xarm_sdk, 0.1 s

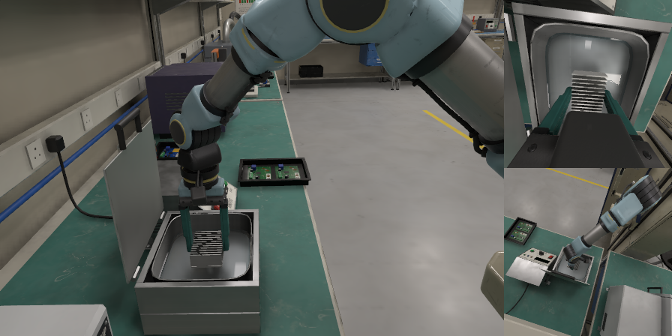R 677 -353 962, -1 0 -100, -100 -1 1, 59. Camera 566 254 1395, 3 -91 -40, -100 -1 -3
arm.set_servo_cartesian([677.2, -352.7, 962.3, 179.6, 0.1, -89.2])
arm.set_gripper_position(630)

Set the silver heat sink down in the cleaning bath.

arm.set_servo_cartesian([677.2, -352.6, 947.6, 179.7, 0.1, -89.2])
arm.set_gripper_position(527)
